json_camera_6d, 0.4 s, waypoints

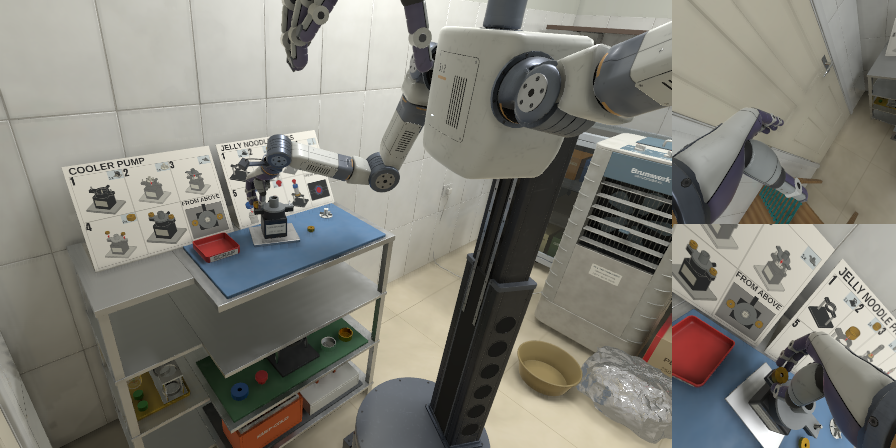R -248 -66 1246, -6 89 46, -64 -39 66, 25, tips 15 26 124, 24 67 125, 6 66 125, -10 43 56, -22 42 51. L 23 -149 348, -6 88 47, 97 -5 22, 96, tips 15 12 123, 21 -106 124, 4 -106 125, -13 -107 122, -28 -104 102. Camera 676, 6 -88 -47
{"right": {"position": [-0.248, -0.066, 1.246], "rotation": [-0.764, 0.253, -0.593, -0.642, -0.387, 0.662], "gripper": 0.025, "thumb": [0.015, 0.026, 0.124], "index": [0.024, 0.067, 0.125], "middle": [0.006, 0.066, 0.125], "ring": [-0.010, 0.043, 0.056], "little": [-0.022, 0.042, 0.051]}, "left": {"position": [0.023, -0.149, 0.348], "rotation": [-0.218, -0.466, 0.857, 0.974, -0.050, 0.220], "gripper": 0.096, "thumb": [0.015, 0.012, 0.123], "index": [0.021, -0.106, 0.124], "middle": [0.004, -0.106, 0.125], "ring": [-0.013, -0.107, 0.122], "little": [-0.028, -0.104, 0.102]}}

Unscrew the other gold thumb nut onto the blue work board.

{"right": {"position": [-0.251, -0.065, 1.244], "rotation": [-0.976, -0.149, 0.157, 0.208, -0.446, 0.871], "gripper": 0.020, "thumb": [0.016, 0.032, 0.123], "index": [0.024, 0.066, 0.125], "middle": [0.006, 0.065, 0.125], "ring": [-0.010, 0.040, 0.066], "little": [-0.021, 0.039, 0.060]}, "left": {"position": [0.023, -0.149, 0.348], "rotation": [-0.218, -0.467, 0.857, 0.974, -0.051, 0.221], "gripper": 0.096, "thumb": [0.015, 0.012, 0.123], "index": [0.021, -0.106, 0.124], "middle": [0.004, -0.106, 0.125], "ring": [-0.013, -0.107, 0.122], "little": [-0.028, -0.104, 0.102]}}
